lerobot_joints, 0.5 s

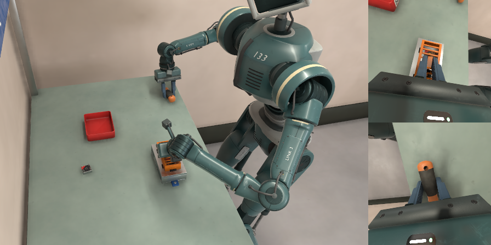R joints -34 57 19 120 -111 86 -77, 267 -391 15, -1 20 -98, 100 3 0, 33. L joints 34 33 -47 106 -101 71 -46, 405 26 80, -4 -71 -70, -100 6 0, 13. Torso joints 409. Base. Camera 726 953 1000, -29 -72 -63, -94 34 4
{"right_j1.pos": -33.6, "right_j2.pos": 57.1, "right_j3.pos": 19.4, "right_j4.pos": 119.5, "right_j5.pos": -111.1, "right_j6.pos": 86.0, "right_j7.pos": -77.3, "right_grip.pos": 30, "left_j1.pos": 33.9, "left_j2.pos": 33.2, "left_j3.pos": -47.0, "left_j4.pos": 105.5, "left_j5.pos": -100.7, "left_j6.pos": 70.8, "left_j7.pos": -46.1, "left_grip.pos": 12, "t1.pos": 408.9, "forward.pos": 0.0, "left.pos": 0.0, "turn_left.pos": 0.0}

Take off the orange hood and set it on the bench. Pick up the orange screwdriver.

{"right_j1.pos": -34.2, "right_j2.pos": 57.4, "right_j3.pos": 21.4, "right_j4.pos": 120.7, "right_j5.pos": -110.0, "right_j6.pos": 87.3, "right_j7.pos": -76.8, "right_grip.pos": 0, "left_j1.pos": 34.6, "left_j2.pos": 33.4, "left_j3.pos": -46.7, "left_j4.pos": 106.4, "left_j5.pos": -100.4, "left_j6.pos": 71.4, "left_j7.pos": -45.0, "left_grip.pos": 0, "t1.pos": 409.1, "forward.pos": -0.1, "left.pos": 0.2, "turn_left.pos": 0.0}
